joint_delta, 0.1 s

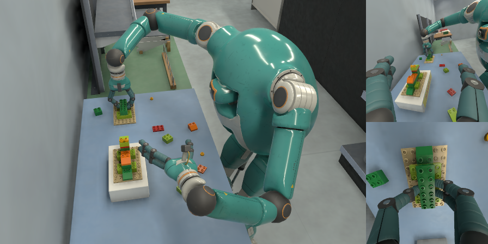R joints 61 86 -48 113 -94 82 60, 428 -357 46, -3 0 -100, -95 30 2, 25, tips 0 -21 144, 12 20 146, -12 21 146. L joints 41 34 16 103 -62 91 -156, 445 163 244, -5 -100 -7, -97 6 -25, 126, tips 0 75 145, 12 -74 147, -12 -74 147. Torso joints 425. Base. Camera 717 828 907, -34 -70 -63, -90 44 0

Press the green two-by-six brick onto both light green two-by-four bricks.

R498498499499498498500485t500516495i500488497m500488497 L500500499500500500500500 B500500500
